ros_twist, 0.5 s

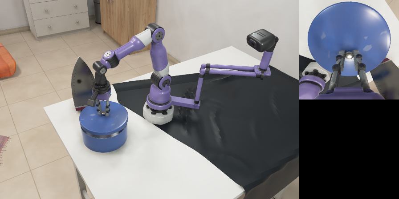R 208 -195 1003, 0 0 -100, 0 -100 0, 19. Camera 988 140 1716, -78 -15 -61, -22 98 4

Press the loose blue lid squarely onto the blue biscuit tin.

twist: {linear: {x: -0.005, y: -0.005, z: -0.013}, angular: {x: 0.00, y: 0.00, z: 0.00}}
gripper: {position: 0.001}
